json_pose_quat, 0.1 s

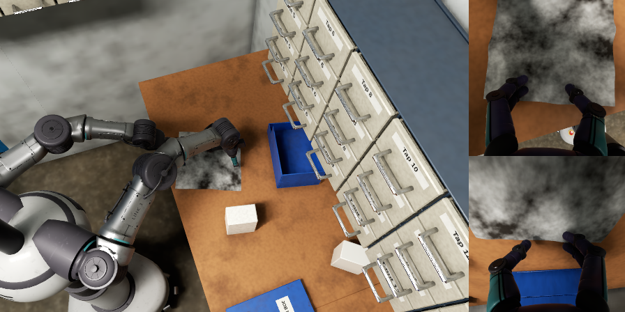R 477 -298 889, 14 -15 -98, 81 58 3, 37, tips 0 -24 96, 8 23 96, -8 24 96. L 414 -156 890, 28 -47 -84, -91 -40 -7, 43, tips 0 28 96, 8 -27 97, -8 -27 97. Camera -27 -482 1983, 42 15 -90, 42 -91 4
{"right": {"position": [0.477, -0.298, 0.889], "rotation": [0.098, 0.454, 0.885, -0.034], "gripper": 0.037, "thumb": [0.000, -0.024, 0.096], "index": [0.008, 0.023, 0.096], "middle": [-0.008, 0.024, 0.096]}, "left": {"position": [0.414, -0.156, 0.890], "rotation": [0.125, 0.797, -0.532, 0.257], "gripper": 0.043, "thumb": [0.000, 0.028, 0.096], "index": [0.008, -0.027, 0.097], "middle": [-0.008, -0.027, 0.097]}}

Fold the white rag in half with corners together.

{"right": {"position": [0.478, -0.300, 0.871], "rotation": [0.098, 0.454, 0.885, -0.033], "gripper": 0.036, "thumb": [0.000, -0.023, 0.096], "middle": [-0.008, 0.023, 0.096]}, "left": {"position": [0.414, -0.157, 0.873], "rotation": [0.123, 0.796, -0.533, 0.260], "thumb": [0.000, 0.027, 0.097], "index": [0.008, -0.026, 0.097], "middle": [-0.008, -0.026, 0.097]}}
